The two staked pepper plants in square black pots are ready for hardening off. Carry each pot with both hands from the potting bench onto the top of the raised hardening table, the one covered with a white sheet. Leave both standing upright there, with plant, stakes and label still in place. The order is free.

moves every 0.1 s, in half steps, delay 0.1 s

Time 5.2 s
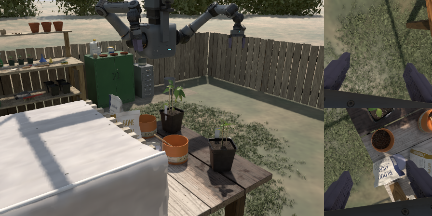C521 R461585725513599495536490407094e397519782 L645593799501599490400500491094e612526874

hold
B503500498
B511500494
B521500487
B532500481
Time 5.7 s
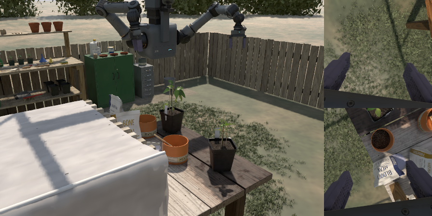C521 R461585722512599494534490406094e398519780 L646593793501599490400500493094e615526868

B541500475
B549500471
B556500467
B561500463
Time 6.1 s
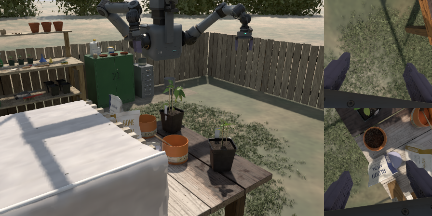C521 R461585708512599493526490404094e403519771 L652593762500599490400500502094e627526840

B564499461
B566499460
B567499460
B565499460
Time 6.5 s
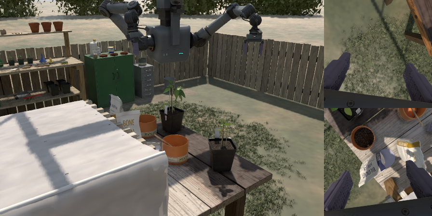C521 R460585691511599492515490402094e408519762 L655593725499599490401500512094e637526810

B562499462
B557500466
B550500470
B542500474
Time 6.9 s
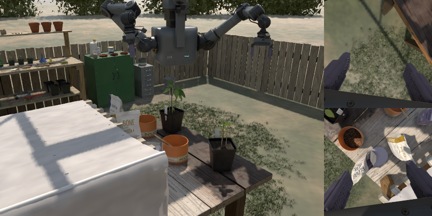C521 R456585671510599491503490401094e413519746 L654593681498599490403500524094e647526762

B533500479
B524500485
B514500492
hold
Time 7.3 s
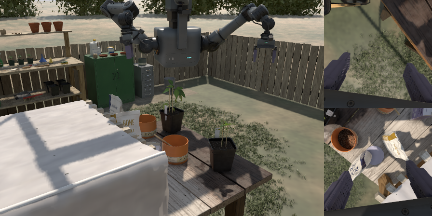C521 R453584664510599490498490400094e415519741 L651593664497599490404500529094e649526745

hold
B500500500
L502500500
L506498500498498500500
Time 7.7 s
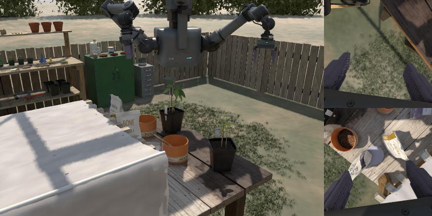C521 R453585664510599490498490400094e415519741 L651593664497599490404500529094e649526746

L514496502496496502500
L524494504494494502500e510500522
L532494508490492502500e514500532
L538494509488490504500e521504540
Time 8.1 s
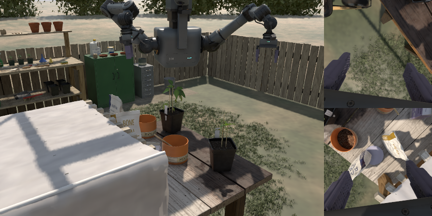C521 R453585664510599490498490400094e415519740 L656592665497599485403500525094e651526750

L544494509486488506500e523506546
L548494511484486506500e527510552
L550496513480484508500e531516558
L552500513478482512500e531522564
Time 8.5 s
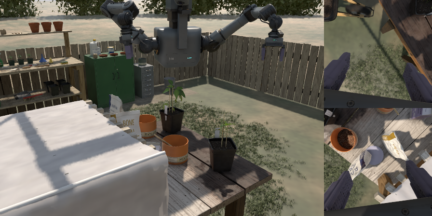C521 R453585664510599490498490400094e415519740 L665591667494597475401498516094e655527758

L552504515478482514500e533530566
L552508515476482516500e535538567
L548514515474482518500e535546567
L546524513474480522500e533556566
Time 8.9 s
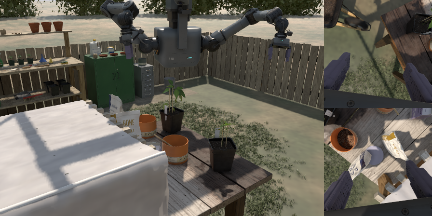C521 R453585664510599490498490400094e414518740 L678592670487588454401486502094e664536776

L542534511476480524500e533566560
L538544509476480526500e533578554
L530556504478482528500e529582548
L520568498480484528500e527592534
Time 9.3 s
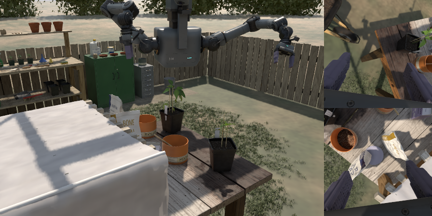C521 R453585664510599490498490400094e415519741 L685600672479577439405469493094e670548785

L508578490484486530500e524598522
L494586480486488530500
L478588468488490530500e514596494
L461586457492494528500e510590480
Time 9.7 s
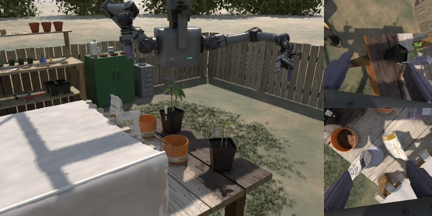C521 R453585664510599490498490400094e415519740 L686618669470563428416447489094e675568790

L447580449496496524500e508578470
L439574449500498518500e501570462
L427562441500502514500e499558452
L425560443504502512500e497546448
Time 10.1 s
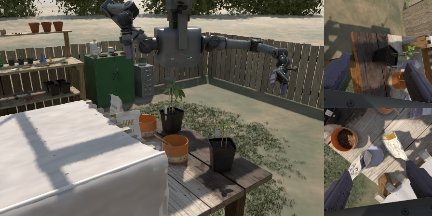C521 R453585664509599490498490400094e415518740 L671637656460555427427432489094e676590781

L425548445506504508500e495536444
L423542449506506504500e495526442
L421536451506506500500e493518442
L423530453508508496500e491510436
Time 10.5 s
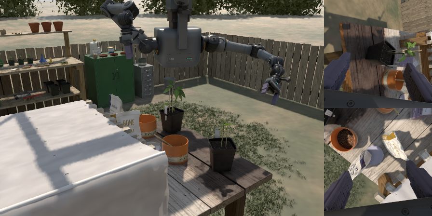C521 R453584664509599490498490400094e415518740 L654646644456557431429430488094e675596768

L427522455508508494500e491500434
L431516459506508492500e489496442
L437512463506508490500e487492444
L443510467506508488500e487484444
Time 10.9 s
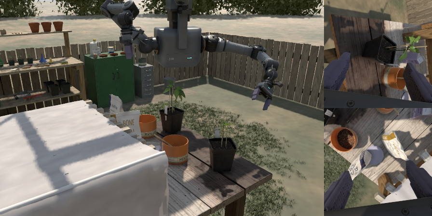C521 R453584664509599490498490400094e415518740 L639650635455563437425435489094e673595754

L452506469504508486500e487480450
L458502473504508486500e487474450
L464500477504506486500e487472456
L472498480502506486500e487478466
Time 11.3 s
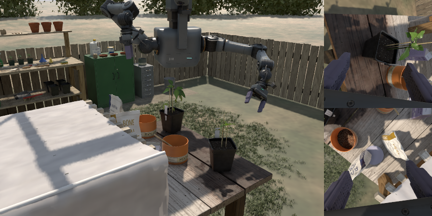C521 R453585664509599490498490400094e415519740 L630651629458569441418443492094e671592746

L478500484502504486500e488480468
L484498484502504488500e488480474
L488496486502504490500e490478474
L492498490502502490500e492482480
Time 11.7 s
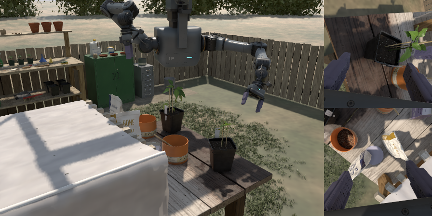C521 R453585664510599490498490400094e414518740 L626651626463573443413451494094e668587739

L494496492500500492500e494484488
L496496494500500494500
hold
hold
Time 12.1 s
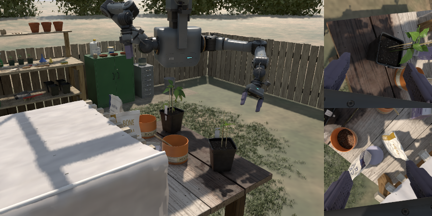C521 R453584664510599490498490400094e415518740 L625650624466575444410456495094e666583735

L500500500
hold
hold
R490518508500504498460 L500502498500502500460
R478538516500508496460 L498504498500502500460
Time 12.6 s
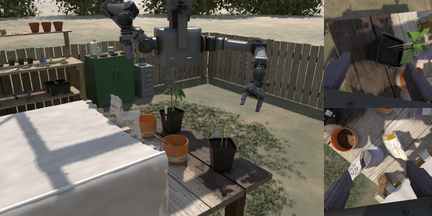C521 R452586664510599490497490401094e413520741 L625650624466575444410456495094e666583735

R468560526500510494460e458544529 L496506498500500500460
R462580533500514494500e457548539 L496508496
R463590537500518492500e451562539 L498508496500500500460
R469592534500520490460e448570533 L498508494500500500468
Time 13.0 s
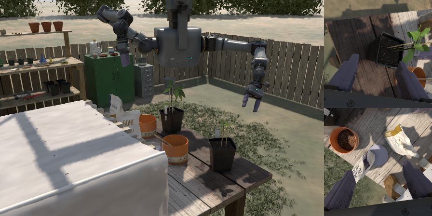C521 R446600670513599489488491401076e406527746 L624651623466575444410456495059e666584734

R478596528500522490465e456568527 L496512494
R488598522500524490500e464564523 L494514492
R502602516500526488500e468564512 L494514492
R518600506500528486500 L494514492
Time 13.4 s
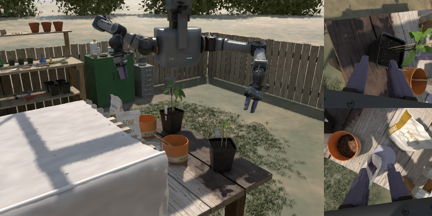C521 R442624676521597485468493406034e394546752 L623654622466575444410456495034e664585732

R538592493500530484500 L494516492
R554584483500532484500 L494516492
R570572473500532486500 L494514490
R579560465500530486500 L494514490
